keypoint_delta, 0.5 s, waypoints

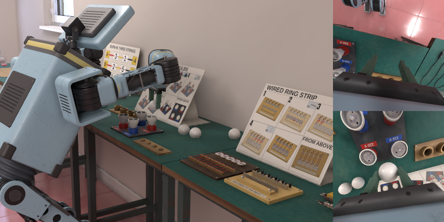R -51 490 2135, -5 100 7, -54 -8 84, 50. L -347 470 2235, 0 100 0, -54 0 84, 60. Base. Camera 603, 0 24 97, 100 -1 0

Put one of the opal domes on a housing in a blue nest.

R439507517496500505501501497 L500500500 B500500500
